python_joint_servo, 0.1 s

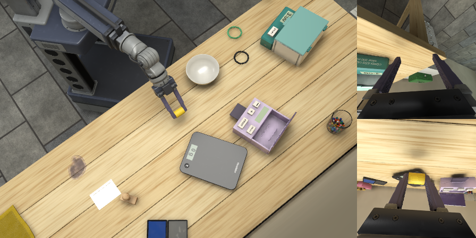R joints 30 6 6 -13 -48 19, 527 -487 939, 49 -48 -73, 69 72 -1, 39. L joints 0 92 124 0 -55 0, 803 170 917, 57 0 -82, 0 100 0, 80. Torso joints 623. Camera 746 -975 2255, -15 33 -93, 98 20 -9
right.servo_j([0.515, 0.006, 0.006, -0.230, -0.846, 0.331])
right.gripper.move(0.039)
left.servo_j([0.000, 0.092, 0.124, 0.001, -0.962, 0.000])
left.gripper.move(0.080)
torso.move(0.623)

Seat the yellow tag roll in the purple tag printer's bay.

right.servo_j([0.470, 0.024, 0.024, -0.241, -0.781, 0.331])
right.gripper.move(0.036)
